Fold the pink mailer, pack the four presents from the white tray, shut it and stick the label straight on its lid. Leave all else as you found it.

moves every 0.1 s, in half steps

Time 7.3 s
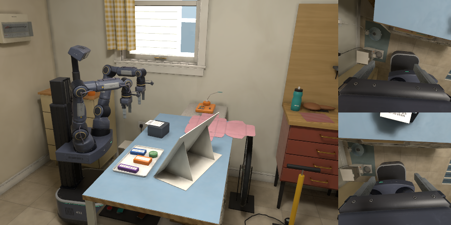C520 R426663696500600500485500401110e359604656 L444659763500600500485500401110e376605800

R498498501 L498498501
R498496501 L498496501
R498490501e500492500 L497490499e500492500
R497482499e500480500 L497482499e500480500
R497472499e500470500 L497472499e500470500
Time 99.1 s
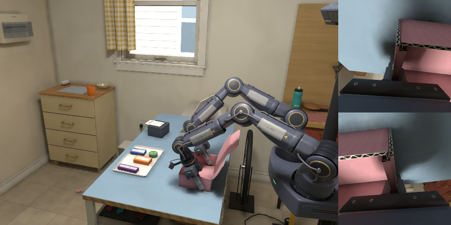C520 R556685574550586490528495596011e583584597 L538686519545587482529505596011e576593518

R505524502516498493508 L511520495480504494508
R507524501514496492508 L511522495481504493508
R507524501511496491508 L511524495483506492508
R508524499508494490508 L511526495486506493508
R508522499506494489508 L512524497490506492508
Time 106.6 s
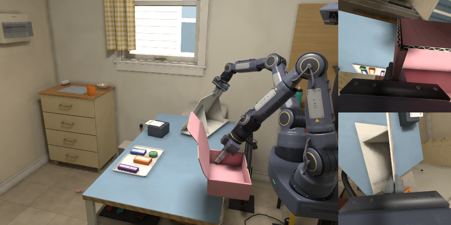C520 R575624700459587527428451549003e646555623 L552649517448585508485500401009e625536491

R476458403
R472482390
R471492388
R472496390
R470496386
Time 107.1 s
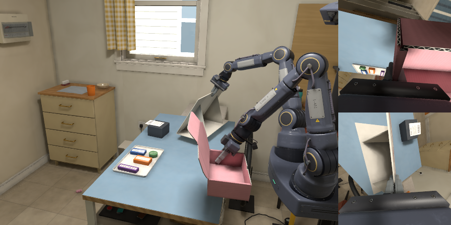C520 R567619674459587529428450548003e649544610 L552649517448585508485500401009e625536491

R472496385
R472496385
R470496386
R470496386
R471496388
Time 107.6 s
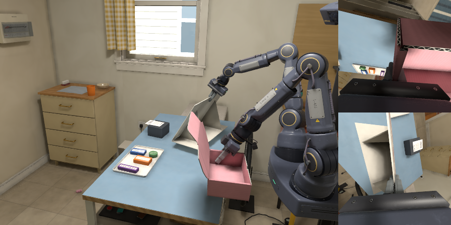C520 R559619646459587529428450548003e651539602 L552649517448585508485500401009e625536491

R472496385
R473496387
R473498387
R471498388
R471498388e470508507
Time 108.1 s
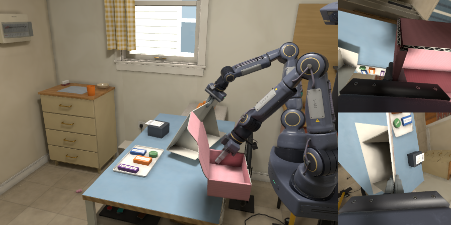C520 R551619617459587529428450548003e648539600 L552649517448585508485500401009e625536491

R473498387498498501500
R472498385
R471496388
R472496390
R471496388
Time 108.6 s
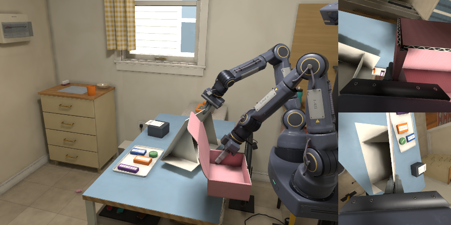C520 R543619589459587528428450548003e636541600 L552649517448585508485500401009e625536491

R472496390
R479498409
R486502434
R493520466
R499542487
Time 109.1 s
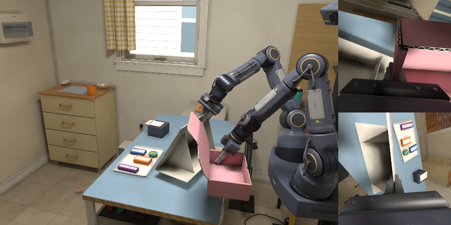C520 R537620569459587528428450548003e623544595 L552649517448585508485500401009e625536491

R502548499
R503542501
R502528499
R504522498500500500523
hold
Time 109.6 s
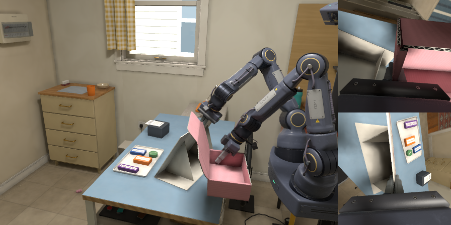C520 R537630569458587528428450548003e618545595 L552649517448585508485500401009e625536491

hold
R500500500500500500500
R502500499
hold
hold
hold
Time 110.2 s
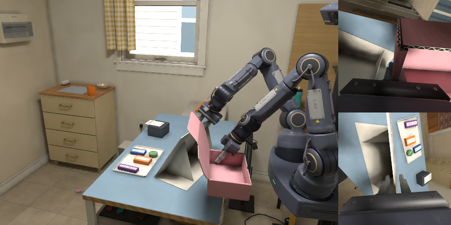C520 R537631569458587528428450548026e618546595 L552649517448585508485500401009e625536491

R531454482e530486504
R565416464500502500500
R601414452496508500500
R618448451491516500500
R632470456488520499500
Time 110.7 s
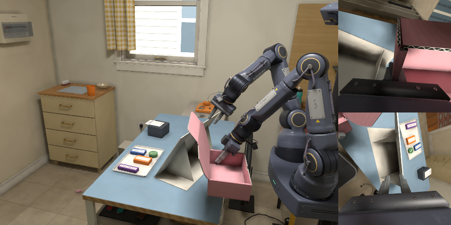C520 R555617561459587527431451553026e633539594 L552649517448585508485500401009e625536491

R635478470486526498500
R626470502477544497500
R615456531465564496500
R599442558456576496500
R582436575454578496500
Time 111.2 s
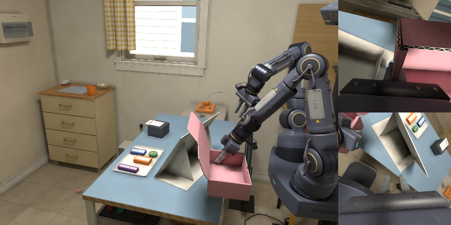C520 R585607563471593520462469587026e665537594 L552649517448585508485500401009e625536491

R548440588457574497500
R515450596463566497500
R467468601474548496500
R431484599483530497500
R427496581490520498500
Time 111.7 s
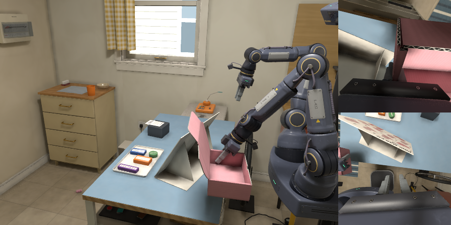C520 R584597587479598505509497600026e674538591 L552649517448585508485500401009e625536491

R445500558494514501500
R470500531
hold
hold
hold
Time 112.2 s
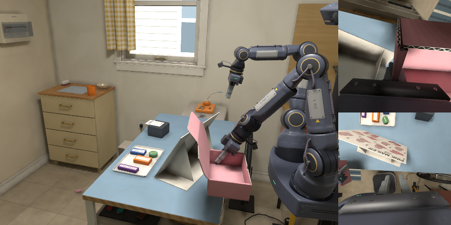C520 R576597596479598503515500599026e667537592 L552649517448585508485500401009e625536491

hold
B499504497
B498512491
B497521484
B495529478
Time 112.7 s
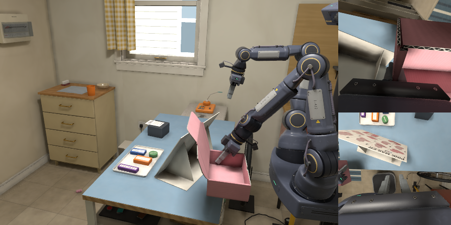C520 R578597594479598504517500599026e669537588 L552649516448585509483500402009e625536487

B494538472
B492546467
B492552462
B491558457
B491563453
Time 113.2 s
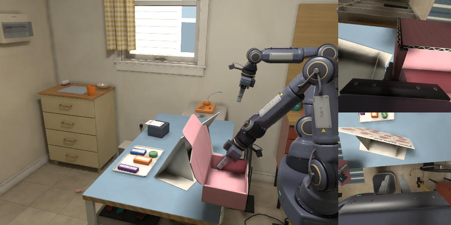C520 R588597579479598506529500596026e677537562 L553649504449585515471500404009e621536468

B490569449
B490572447
B490574445
B490573446
B490572446
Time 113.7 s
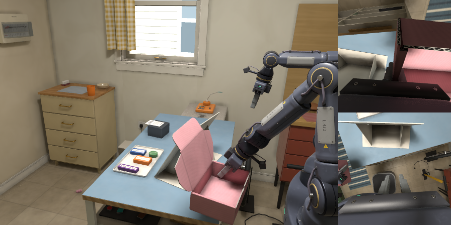C520 R599597554481598510546500589026e684537522 L551649488453585525453500412009e611536440

B490572447
B490571447
B491566452
B491561455
R502500504 B491557458
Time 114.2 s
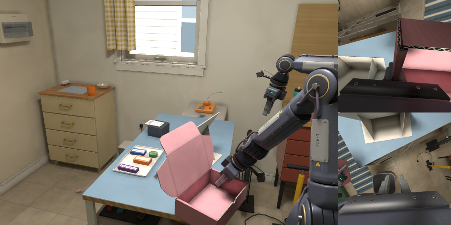C520 R606597530483598513562500579026e683537482 L546649473459585533438500422009e596536415

B492550463
B494542469
B495534474
B495526480
B496518487
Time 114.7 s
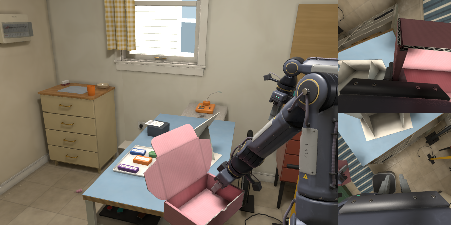C520 R607597515485598515570500572026e679537459 L542649465462585537430500429009e586536402

B498509493
B500505496
B501506495
B501512491
B502519486
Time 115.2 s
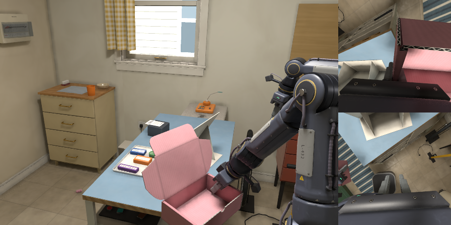C520 R608597513485598515571500570026e678537455 L541649464463585537428500430009e583536399

B503525481
B503531477
B504537472
B505542468
B506546464
